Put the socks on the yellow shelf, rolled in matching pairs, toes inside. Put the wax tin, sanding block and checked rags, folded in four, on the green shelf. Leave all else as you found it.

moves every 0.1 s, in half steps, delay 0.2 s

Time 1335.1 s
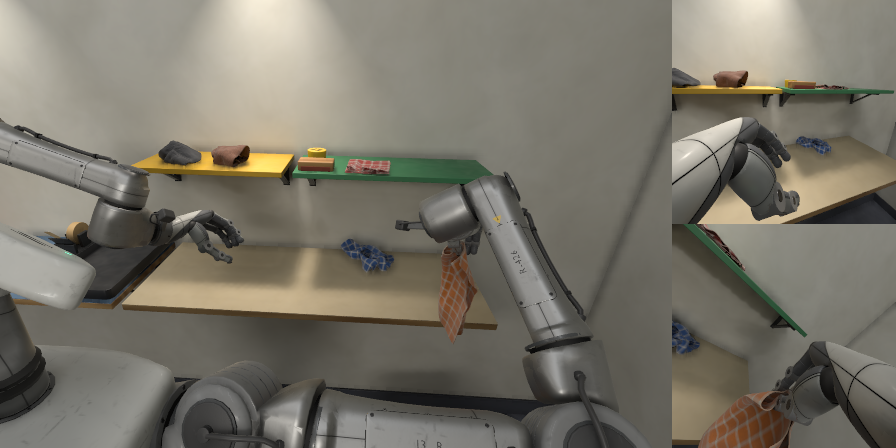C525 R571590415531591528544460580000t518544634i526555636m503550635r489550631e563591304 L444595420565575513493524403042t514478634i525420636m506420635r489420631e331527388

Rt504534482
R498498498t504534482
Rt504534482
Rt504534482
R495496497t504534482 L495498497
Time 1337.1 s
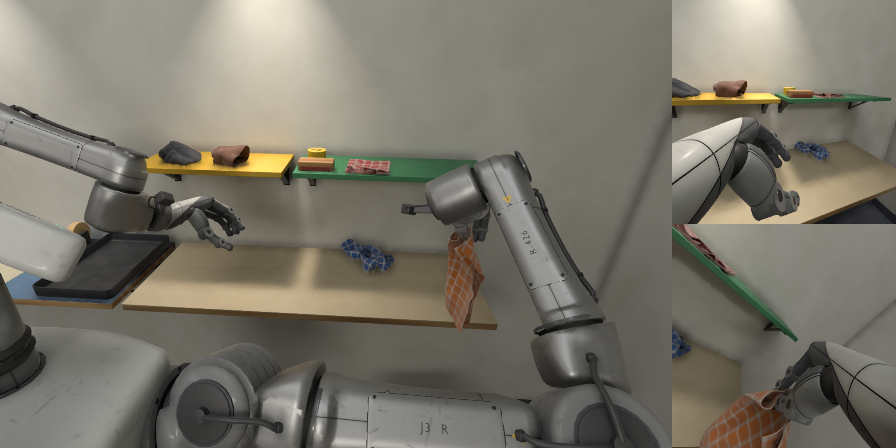C525 R572579414532591528545460580000t518544634i526555636m503550635r489550631e563580304 L444584420566574513493524403042t514478634i525420636m506420635r489420631e331515387

R498458498t504534482e500458500 L498458498e504460503
R496458497t504534482e500458500 L498460498e503460505
R496456497t504534482e500456500 L496458497e504460503
R496454497t504534482e500456502 L496456497e502458500
R498456498t504534482e500458502 L496456497e502460502
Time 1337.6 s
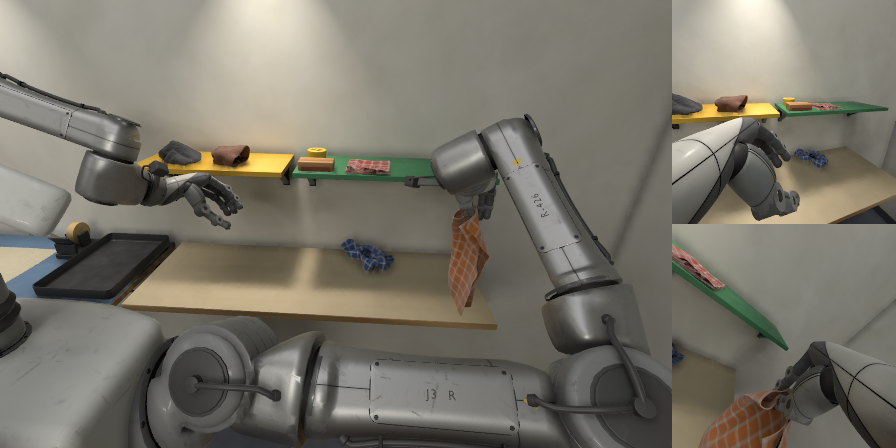C525 R572567414532591528545460580000t518544634i526555636m503550635r489550631e563568304 L444572420566574513493524403042t514478634i525420636m506420635r489420631e331504387

R498458498t504534482e500458500 L496460497e503460505
R498456500t504534482e500456500 L498458500e504458503
R496456499t504534482e500456500 L498458500e504458503
R496456497t504534482e500456500 L498456498e504460503
R496456497t504534482e500458500 L496458497e504460503
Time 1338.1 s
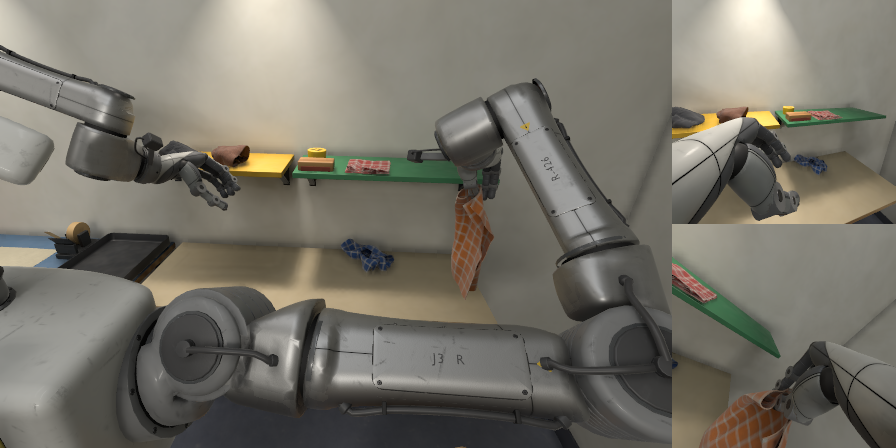C525 R572555415532591528545460580000t518544634i526555636m503550635r489550631e563557304 L444560420566574513493524403042t514478634i525420636m506420635r489420631e331492387

R496456497t504534482e500458500 L496456497e502460502
R498454498t504534482e500458500 L496456497e502460502
R498454498t504534482e500456500 L498456498e504458503
R496456497t504534482e500456500 L498456498e504458503
R496456497t504534482e500456500 L498456498e504458503
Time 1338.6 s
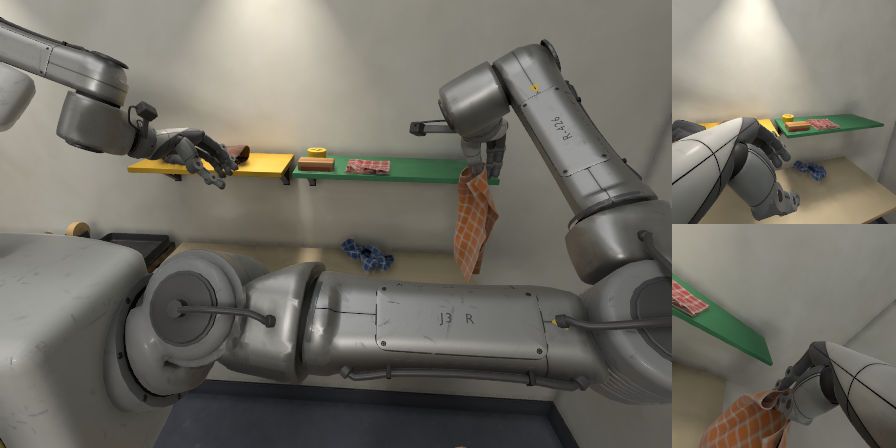C525 R572544414532591528545460580000t518544634i526555636m503550635r489550631e563546304 L444549420566574514493524403042t514478634i525420636m506420635r489420631e331481387

R496454497t504534482e500456500 L496456497e502458502
R496454497t504534482e500456502 L496456497e502458502
R496456497t504534482e500458500 L496456497e504458503
R498456498t504534482e500456500 L496458497e504458503
R498460498t504534482e500458500 L496462497e505460505
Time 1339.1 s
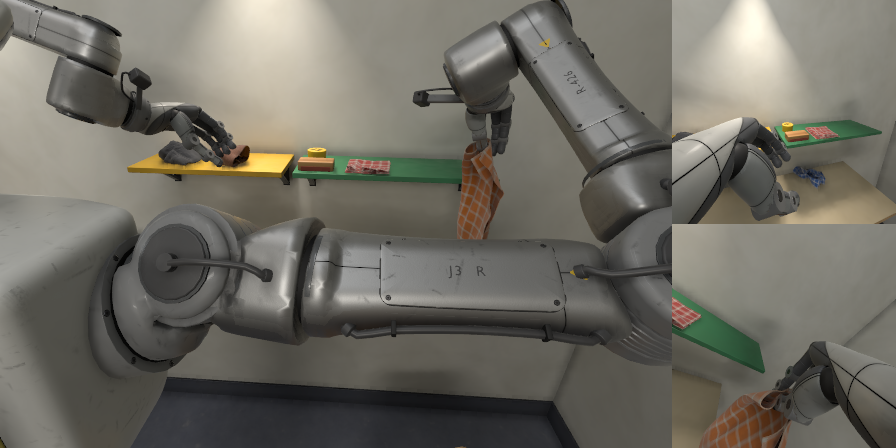C525 R572533414532591528545460580000t518544634i526555636m503550635r489550631e563534304 L444538420566574513493524403042t514478634i525420636m506420635r489420631e331470387

R496466497t504534482e500464498 L498468498e508464510
R496476497t504534482e500474498 L498476498e507474508
R496486497t504534482 Le504488503
Rt504534482 L496496497
Rt504534482
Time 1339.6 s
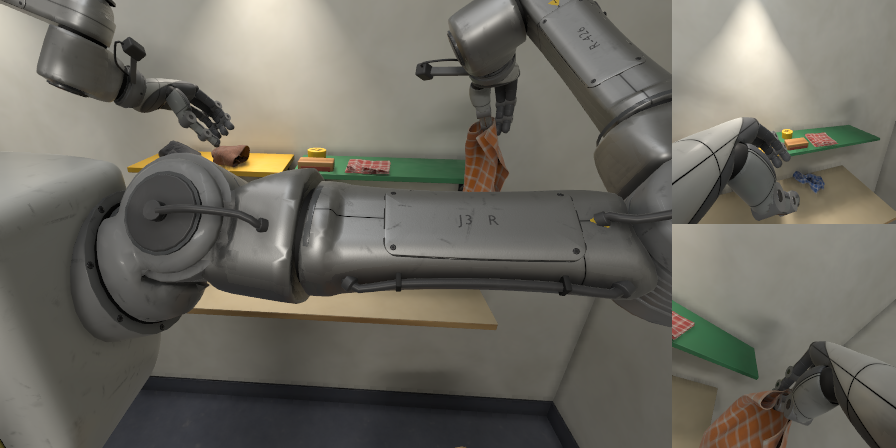C525 R572525414532591528545460580000t518544634i526555636m503550635r489550631e563527304 L444530420566574513493524403042t514478634i525420636m506420635r489420631e332462388

Rt504534482
Rt504534482
Rt504534482
Rt504534482
R498498498t504534482
Rt504534482
Rt504534482
R496496497t504534482
Rt504534482
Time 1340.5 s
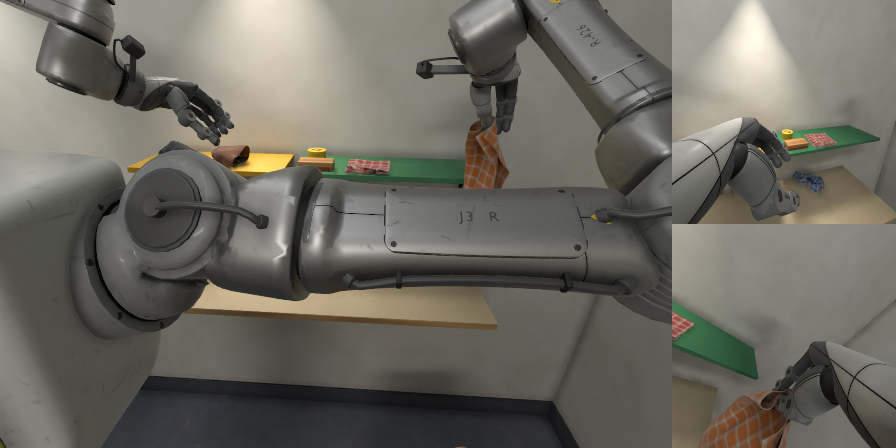C525 R572525414532591528545460580000t518544634i526555636m503550635r489550631e563527304 L444530420566574514493524403042t514478634i525420636m506420635r489420631e331462388

Rt504534482
Rt504534482
Rt504534482
Rt504534482 B504500500
Rt504534482 B515500500
Rt504534482 L498498502 B529500500
Rt504534482 B539499500
Rt504534482 B546499500
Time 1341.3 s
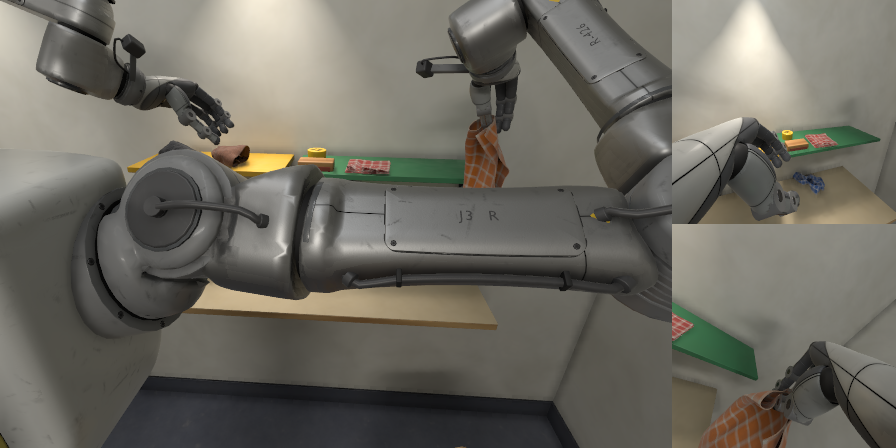C525 R572524417532590528545459580000t518544634i526555636m503550635r489550631e564526310 L444529422566574514493525403042t514478634i525420636m506420635r489420631e332462394

Rt504534482 B548499500
Rt504534482 B545500500
Rt504534482 B537500500
Rt504534482 B526500500
Rt504534482 B512499500
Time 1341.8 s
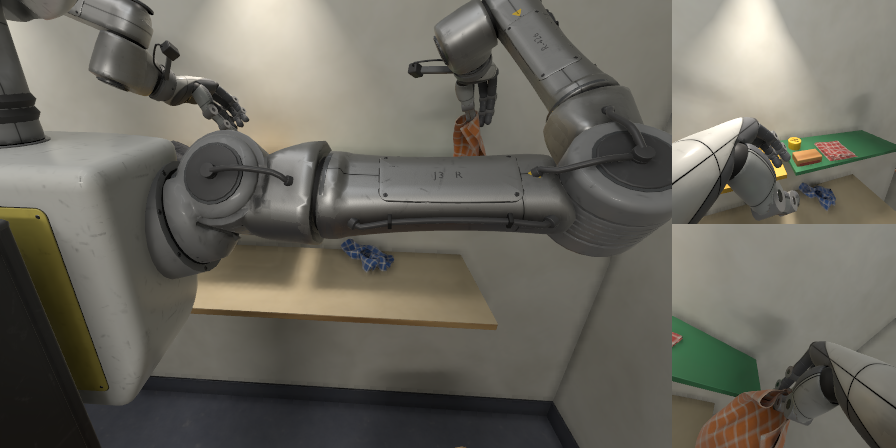C525 R574526444532591527545460580000t518544634i526555636m503550635r489550631e565527333 L446530449566574513493523403042t514478634i525420636m506420635r489420631e333462417

Rt504534482
Rt504534482
Rt504534482
Rt504534482
Rt504534482
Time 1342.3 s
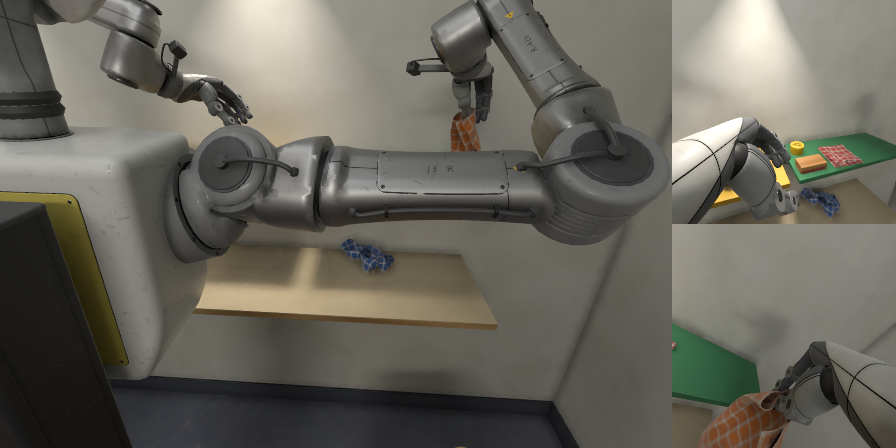C525 R574524445532591528545459580000t518544634i526555636m503550635r489550631e566527336 L447529451566574514493524403042t514478634i525420636m506420635r489420631e334461420

Rt504534482
Rt504534482
Rt504534482
Rt504534482
Rt504534482
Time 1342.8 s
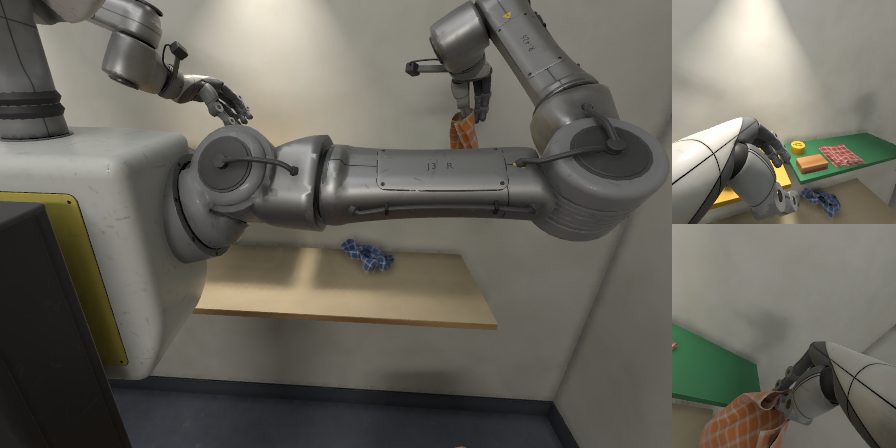C525 R574525447532591528545460580000t518544634i526555636m503550635r489550631e566527336 L446530452566574513493524403042t514478634i525420636m506420635r489420631e334462420

Rt504534482
Rt504534482
Rt504534482
Rt504534482
Rt504534482
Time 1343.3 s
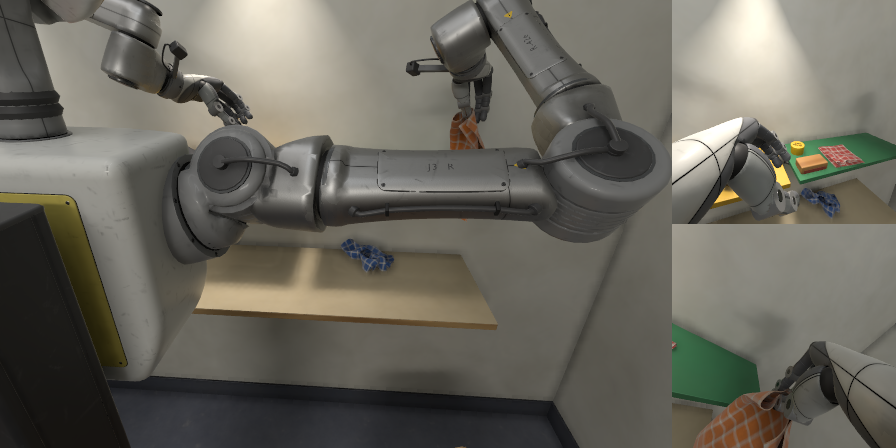C525 R574525447532591528545460580000t518544634i526555636m503550635r489550631e566527336 L446530452566574513493524403042t514478634i525420636m506420635r489420631e334462420

Rt504534482
Rt504534482
Rt504534482
Rt504534482
Rt504534482
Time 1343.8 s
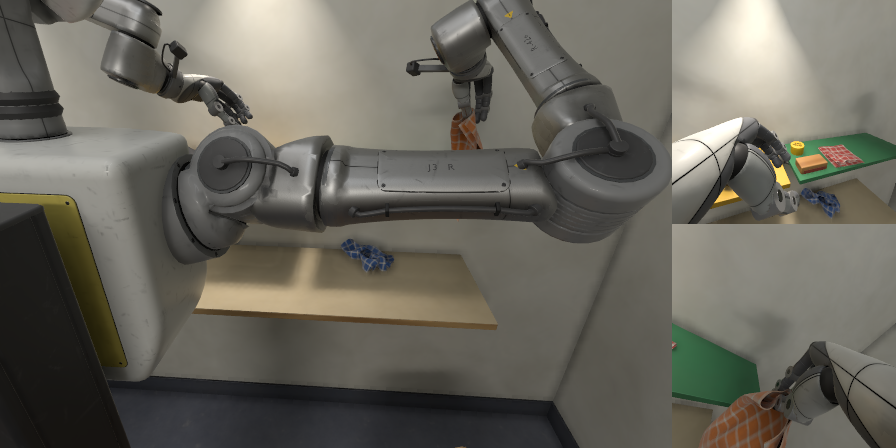C525 R574525447532591528545460580000t518544634i526555636m503550635r489550631e566527336 L446530452566574514493524403042t514478634i525420636m506420635r489420631e334462420

Rt504534482
Rt504534482
Rt504534482
Rt504534482
Rt504534482
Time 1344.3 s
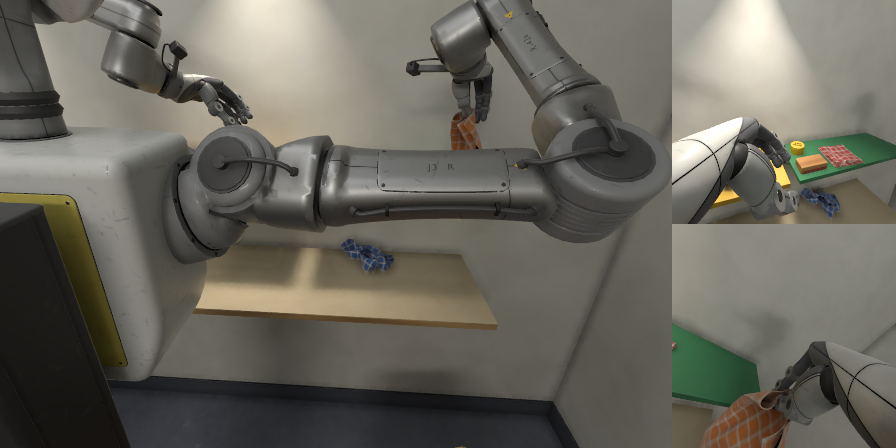C525 R574525447532591528545460580000t518544634i526555636m503550635r489550631e566527336 L446530452566574514493524403042t514478634i525420636m506420635r489420631e334462420

Rt504534482
Rt504534482
Rt504534482
Rt504534482
Rt504534482
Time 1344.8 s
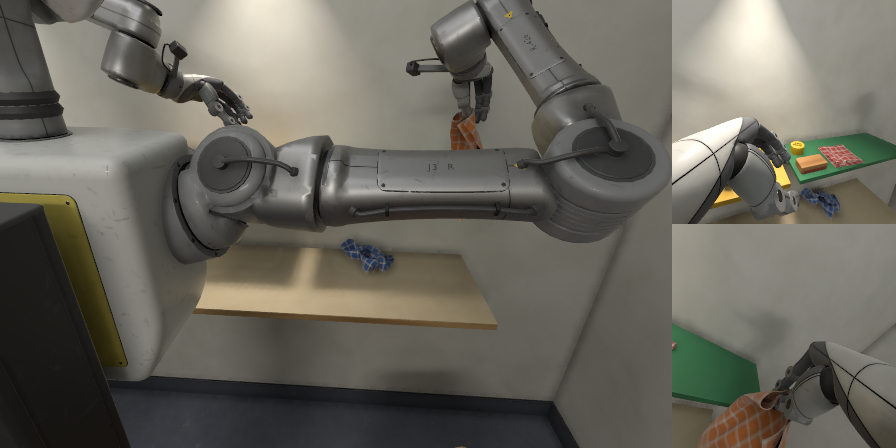C525 R574525447532591528545460580000t518544634i526555636m503550635r489550631e566527336 L446530452566574514493524403042t514478634i525420636m506420635r489420631e334462420

Rt504534482
Rt504534482
Rt504534482
Rt504534482
Rt504534482
R494496499500496500500t504534482
R491494504502492502500t504534482
